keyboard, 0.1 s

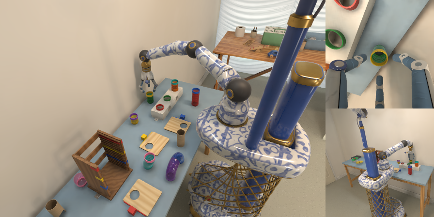R -138 782 1135, 0 100 0, -88 0 47, 68, tips 0 -42 147, 36 21 147, -36 21 147. Base. Camera 903, -3 65 76, 100 5 0

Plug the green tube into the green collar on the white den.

> f4
